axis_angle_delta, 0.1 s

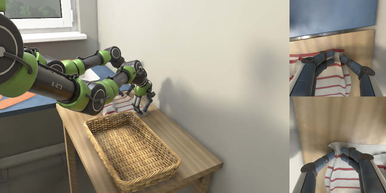R 729 79 817, 1 0 -100, -100 1 -1, 14, tips 0 -17 146, 12 15 146, -12 15 146. L 775 287 817, 0 0 -100, 91 -42 0, 15, tips 0 17 145, 12 -16 146, -12 -15 146. Base. Camera 42 -697 1389, 60 67 -43, 76 -65 5

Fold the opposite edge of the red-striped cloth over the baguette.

right position: -0.7 0.0 -0.5; rotation: -0.34 0.94 -0.05 0.5; gripper: 0.7; thumb: 0.0 0.5 0.0; index: 0.0 -0.4 0.0; middle: 0.0 -0.4 0.0
left position: -0.6 0.2 -0.6; rotation: 0.02 1.00 0.00 0.5; gripper: 0.7; thumb: 0.0 -0.5 0.0; index: 0.0 0.4 0.0; middle: 0.0 0.4 0.0
base: 0.0 0.0 0.0
